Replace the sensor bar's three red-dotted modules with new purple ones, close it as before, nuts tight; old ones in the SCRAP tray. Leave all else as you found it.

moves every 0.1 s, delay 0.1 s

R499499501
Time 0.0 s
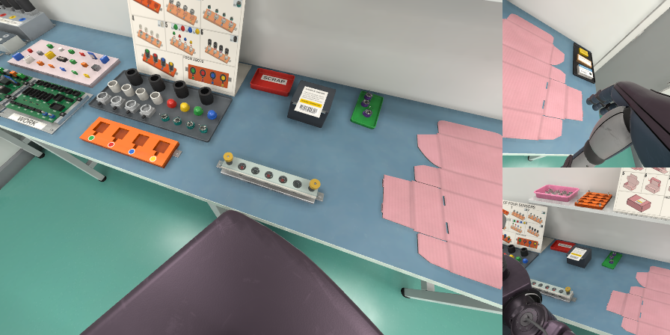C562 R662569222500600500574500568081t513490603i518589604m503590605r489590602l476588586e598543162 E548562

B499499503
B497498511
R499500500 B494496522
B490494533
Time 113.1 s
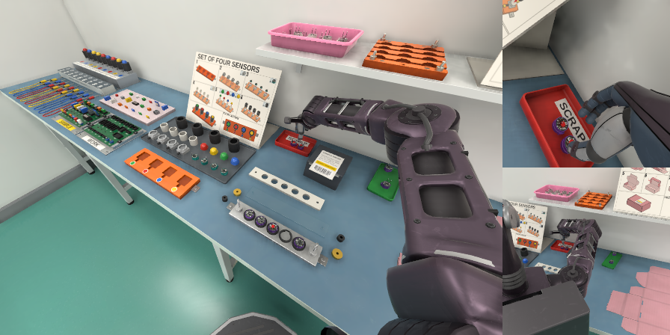C547 R548611395500600508511492599032t513517605i520562606m505562606r492534555l482533549e571550311 E488546

R523475450499516501500e542483471
R528481450498517501500e541492468
R532484452498518501500e539501467
R538487455497520502500e535504467
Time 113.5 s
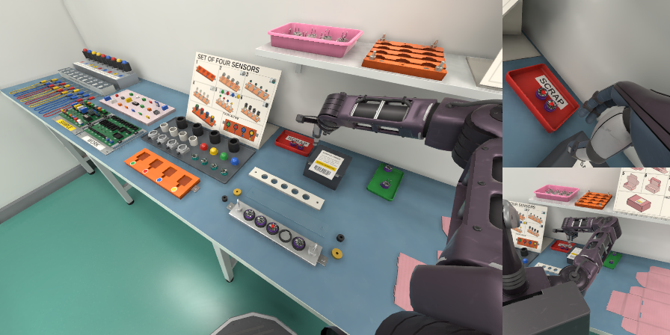C547 R558602376500600507533493594032t513517605i520562606m505562606r492533555l482533550e589543300 E488546

R544491459497521502500e531504467
R550495467497522501500
R554498475498522500500
R558502484498522500500
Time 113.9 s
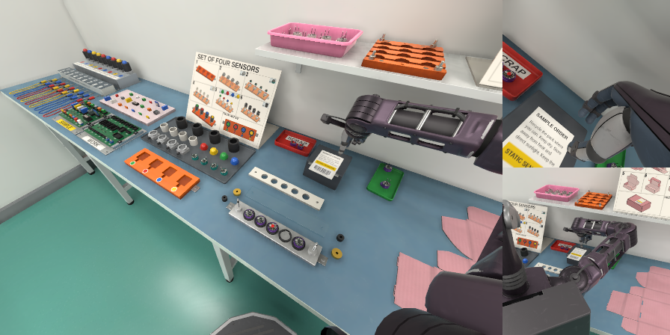C547 R576599362500600505558496581032t513517605i520562606m505562606r492533555l482533550e601545287 E488546

R559505492497521500500
R559508500497520500500
R557511506498519500500
R555516512499517500500e494502509
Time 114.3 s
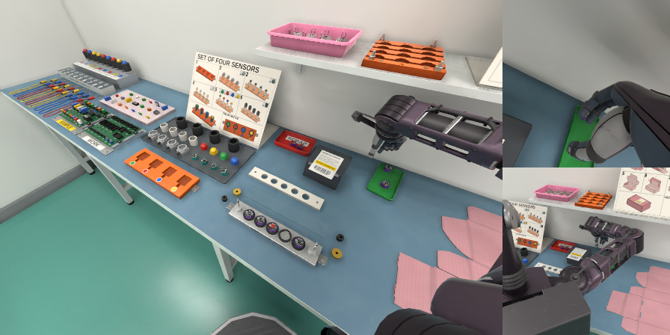C547 R600601360500600501579499561032t513517605i520562606m505562606r492533555l482533550e606548281 E488546

R553520515499516500500e488501518
R548525517499514499500
R540529516500511499500
R526529512500507499500
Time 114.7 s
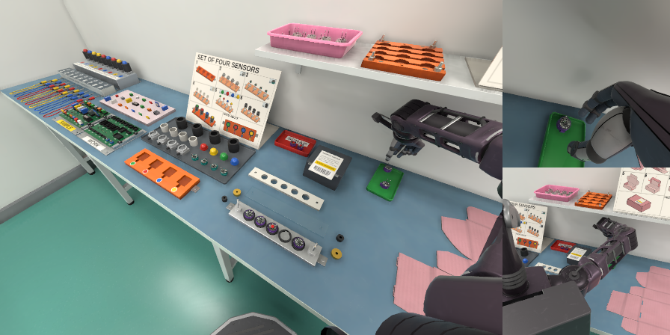C547 R620611366499600499590501543032t513517605i520562606m505562606r492533555l482533550e602550287 E488546

R513524506
R504514502501501499500
hold
hold
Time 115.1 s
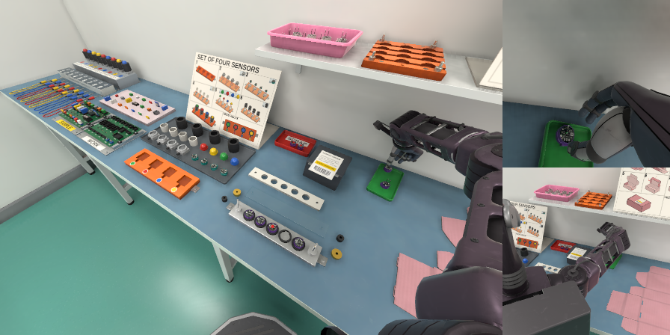C547 R626619368500600500592500539032t513517605i520562606m505562606r492533555l482533550e597555293 E488546

hold
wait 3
R498499500
hold
hold
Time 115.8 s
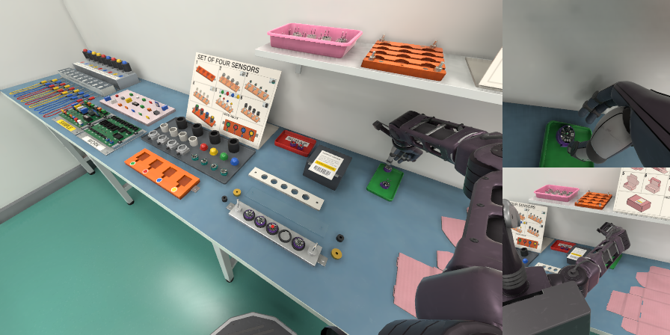C547 R626619369500600500592500539032t513517605i520562606m505562606r492533555l482533550e597555294 E488546

hold
R500507500
R500515500
R500518500
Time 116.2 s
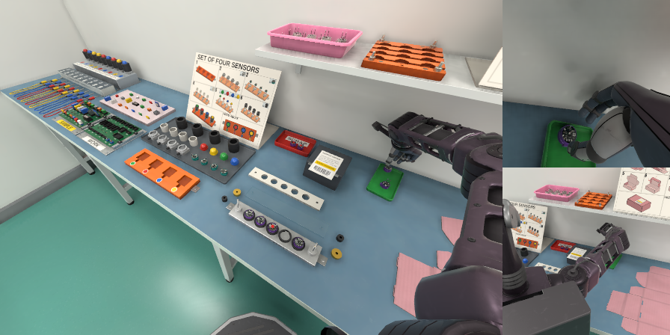C547 R626621369500600500592500539032t513517605i520562606m505562606r492533555l482533550e596555294 E488546

R498515499
R495508497
R492502496
R491499495
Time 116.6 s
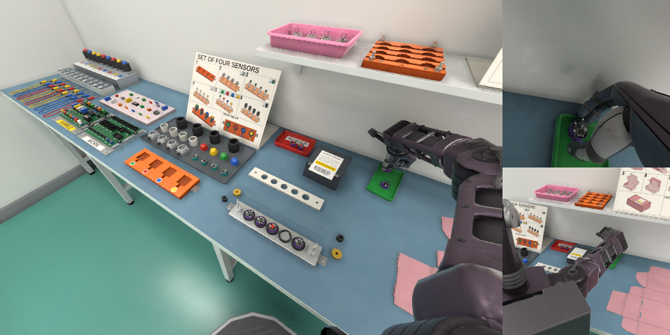C547 R625626368500600500592500539032t513517605i520562606m505562605r492533555l482533550e595558295 E488546

R491499495
R490499496i499498500
R491499496
R494499497
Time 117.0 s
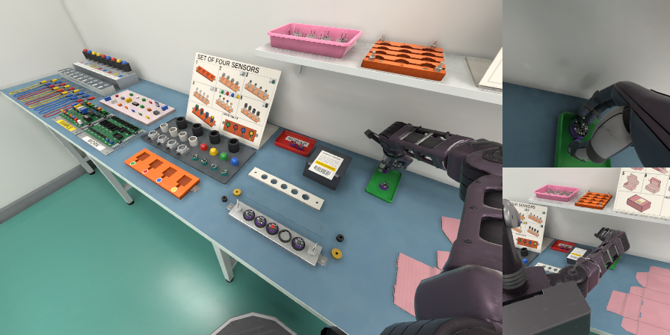C547 R621626367500600500592500539033t513517605i520563606m505562605r492533555l482533550e596557294 E488546

Ri500498499
R501501500i500498499
R503502501i500498499
R503502501
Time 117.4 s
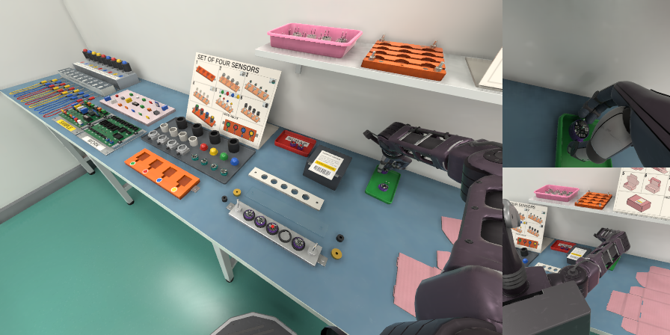C547 R621627367500600500592500539031t513517605i520561605m505561605r492533555l482533550e597557293 E488546

hold
Ri500501501m500503501
Rm500504501
Rm500505501
Rt500506500i500494500m500497501
hold
Rt500506500i500499500
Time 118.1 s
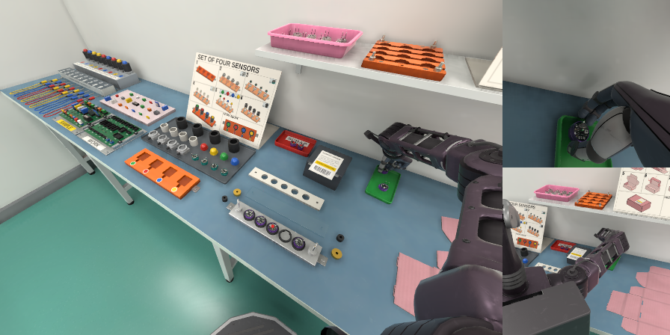C547 R622627367500600500592500539029t513518605i520560606m505558604r492533555l482533550e596558294 E488546

Rt500503500m500496501
Rt500504499i500496499m500499500
Rt500508498i499492498m500498499r500500498l500500498
R499497499t500509497m500498498
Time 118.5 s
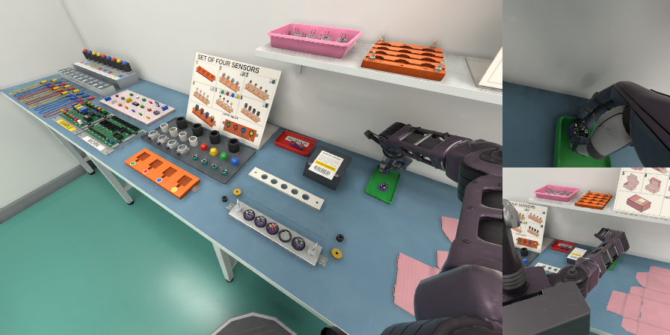C547 R622627367500600500592500539023t513522605i520559606m505555605r492533555l482533550e596558294 E488546

R499490499t500509498i499494499m500496499r500500497l501500498
R497483495499497500500m500494498l501501498
R494478489500493500500r500500498
R489479478500484500500i500497499r500500498l500500498
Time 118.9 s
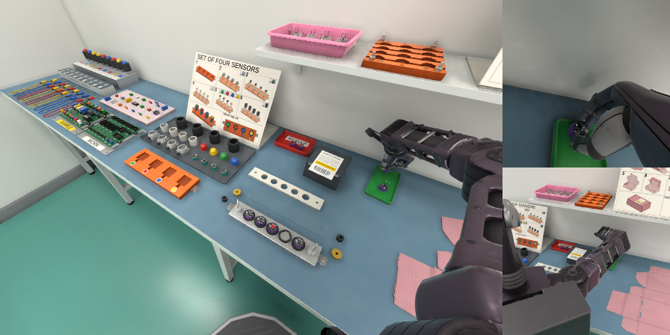C547 R622624367500600500592500540019t513523604i520555605m505556605r492533553l482533548e598556292 E488546

R482481467500474500500
R475484459500467500500t501509498r500500498l500500498
R471487456500463500500
R469490457500461501500r500500498l500501498
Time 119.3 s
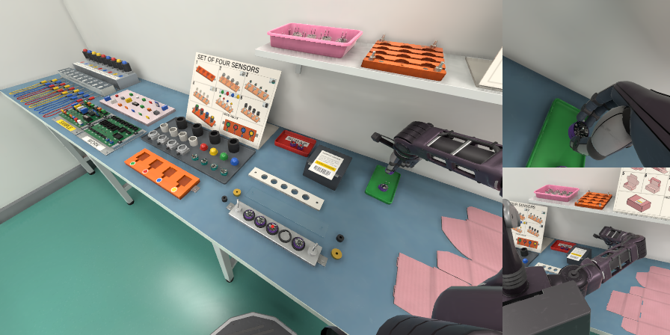C547 R616616356501600500575500566019t513523604i520554605m505555605r492533550l482533546e610555275 E488546

R468492458499461501500
R466493460499461500500e509516451
R465495462500461500500r500501499l500501499e505515457
R463496465500460501500e502513464
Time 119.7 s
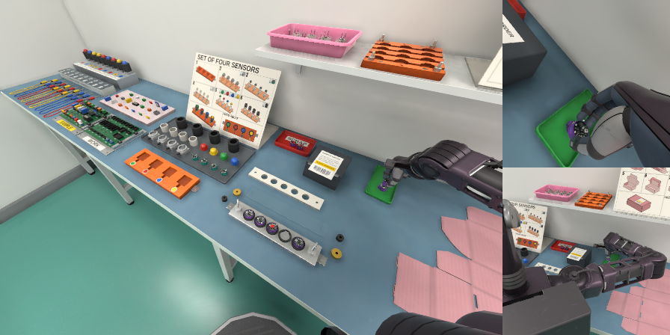C547 R604613339501600500531500595019t513523604i520555605m505555605r492533549l482534544e617560253 E488546

R462497467499460501500
R461497470499460501500
R460498471499460501500r499501499
R458498474500461501500e500502492
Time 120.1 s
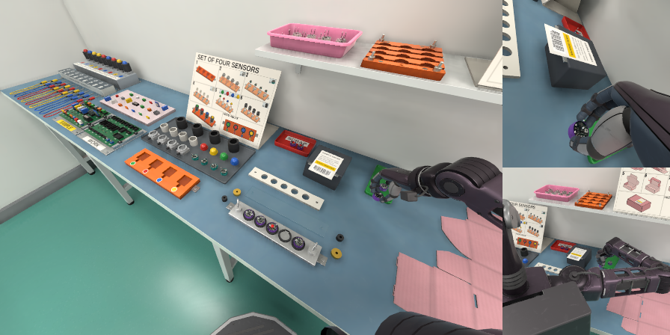C547 R589611325501600500477500597019t513523604i520555605m505555605r492534548l482535543e618564241 E488546

R457499476500461500500e500502501
R455500478499460500500e501499509
R454500479499460501500e500496518
R453501482499461501500e500495525
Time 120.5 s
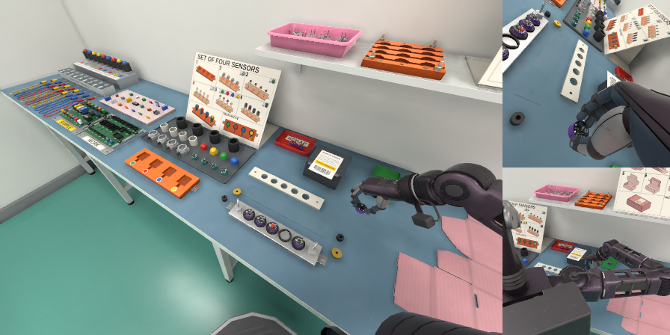C547 R573610315501600501430500572019t513523604i520555605m505555605r491535547l482535543e618564240 E488546

R452501484499460501500
R451502486499460500500
R449503488499461500500
R448504490500462500500
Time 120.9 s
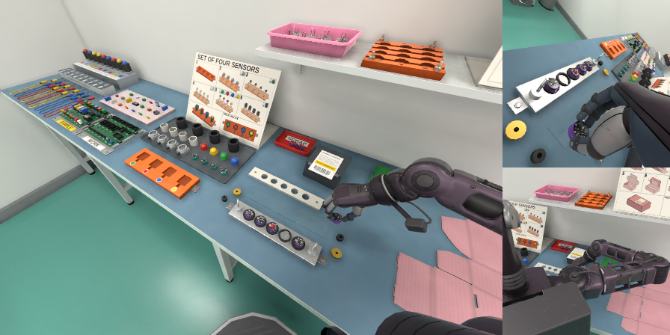C547 R554611308500600500403500525019t513523604i520555605m505555605r491535547l482535543e617560253 E488546

R448505492500462501500
R451506494500465501500
R456508496499469500500t500508498i500498500m500494498r500501500
R467510497500477500500e472492543
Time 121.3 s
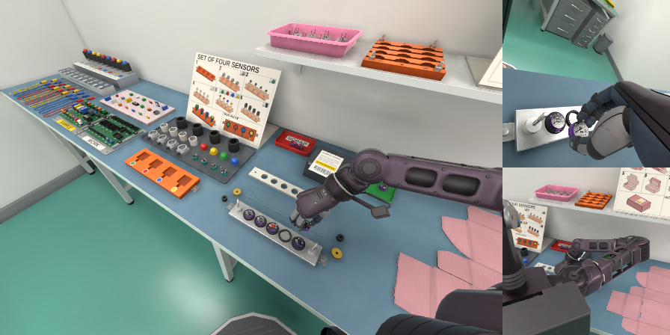C547 R534613304500600500404500473019t513523604i520555605m505555605r491535547l482535543e609554277 E488546

R480514498500487500500
R491516499500494501500
R497516499
R499512499
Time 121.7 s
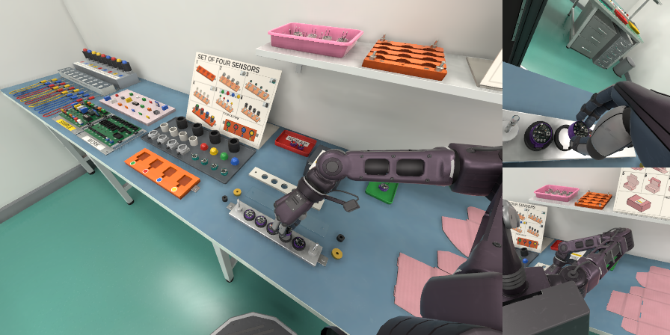C547 R525618304500600500412500452019t513523604i520555605m505555605r491536547l482535543e600552290 E488546

hold
hold
R499500500
hold
hold
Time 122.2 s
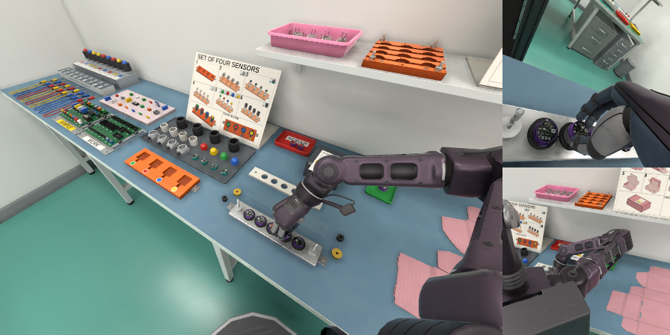C547 R525621304500600500412500452019t513523604i520555605m505555605r491536547l482535543e599554291 E488546

hold
R500500500497500500500
R501501501495500501500
R501503501495500501500
R500505500
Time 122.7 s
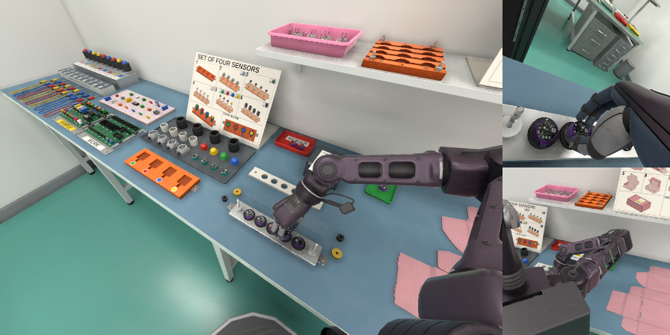C547 R525622304499600496413497452019t513523604i520555605m505555605r491536547l482535543e599554292 E488546

R499505499
R499505499
hold
R500501500
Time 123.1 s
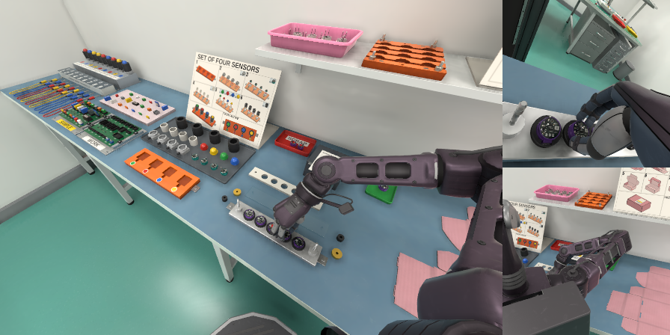C547 R525624304499600494412496452019t513523604i520555605m505555605r491536547l482535543e598555292 E488546

hold
hold
hold
R499500499t500504499i500499500m500497499
Rt500499500i500499500m500499500
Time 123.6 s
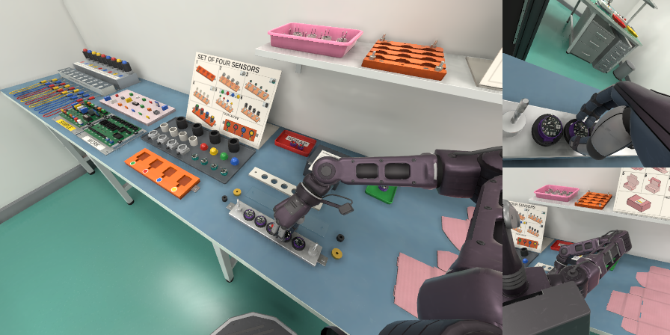C547 R525624304499600494412496452019t513523604i520555605m505555605r491536547l482535543e598556292 E488546

Rt500498500i500502500m500502500
Rt500496500i500505500m500504500
Rt500495500i500507500m500506500r500500501l500500501
Rt500496500r500497503l500498504
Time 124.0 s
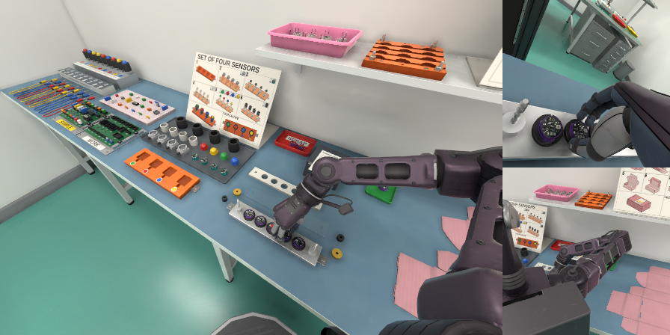C547 R525624304499600494412496452026t513520605i521558605m505558605r491536547l482535543e598556292 E488546

R499494500t500498500r500499505l500499503
R498486500i499500500r500499503l501498504
R494478502501503499500r500500502l501499503
R488476506502507499500r500500502
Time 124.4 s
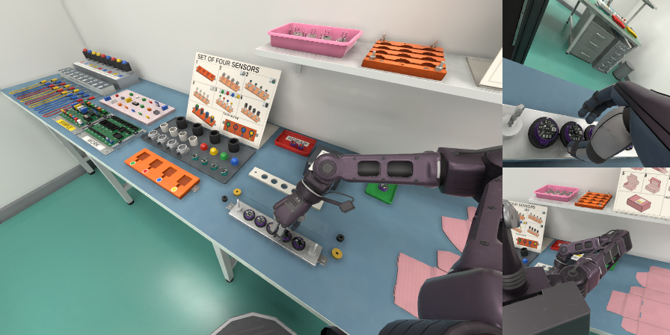C547 R525621304499600494412496452032t513517605i520562605m505562605r491534552l482533547e599555292 E488546

R481485510504512499500
R478499512504514499500r500500502l500500502e489491511
R483513509503511499500r500500502e488497512
R491521504
